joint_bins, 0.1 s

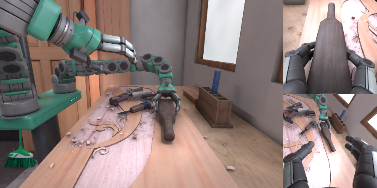R joints 47 16 5 11 55 34 -39, 652 -519 297, 52 72 -46, 84 -35 41, 82, tips 0 -51 146, 12 49 147, -12 49 147. L joints -31 29 12 -1 53 29 10, 806 -260 71, -1 -81 -59, -100 2 0, 65, tips 0 42 145, 12 -40 146, -12 -41 147. Camera 756 -955 333, -9 96 -26, 100 9 -1

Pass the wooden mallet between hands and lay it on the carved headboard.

128 128 128 128 128 128 128 166 128 128 128 128 128 128 128 128 128 128 128 128 128 128 128 128 133 128 128 128 128 127 127 128 126 128
